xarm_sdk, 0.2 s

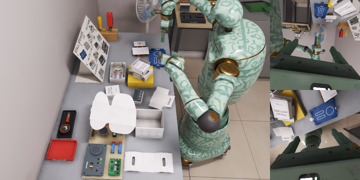R 425 -139 273, 0 0 -100, 0 -100 0, 110. L 357 129 329, 14 -91 -40, 99 9 14, 110. Base. Camera 340 1109 1126, 14 -65 -75, -98 -22 1
right.set_servo_cartesian([425.2, -138.6, 273.1, 179.8, 0.0, 0.0])
right.set_gripper_position(850)
left.set_servo_cartesian([357.2, 129.2, 328.9, 161.0, 64.8, 77.8])
left.set_gripper_position(850)
base.move(0.0, 0.0, 0.0)

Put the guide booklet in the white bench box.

right.set_servo_cartesian([425.4, -139.7, 273.1, 180.0, 0.0, 0.0])
left.set_servo_cartesian([357.5, 128.0, 329.1, 161.1, 64.8, 77.9])
base.move(19.5, -26.0, -3.5)
